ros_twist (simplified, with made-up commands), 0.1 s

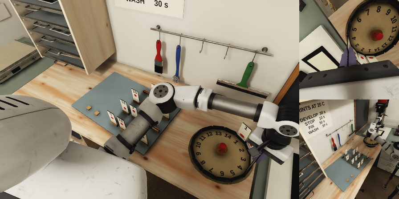R 499 -497 203, 0 0 -100, 50 87 0, 2. Base. Camera 119 -261 844, 63 25 -74, 31 -95 -5

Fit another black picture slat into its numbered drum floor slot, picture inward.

twist: {linear: {x: 0.000, y: -0.005, z: -0.016}, angular: {x: 0.00, y: 0.00, z: 0.00}}
gripper: {position: 0.000}
cmd_vel: {linear: {x: 0.000, y: 0.000}, angular: {z: 0.00}}
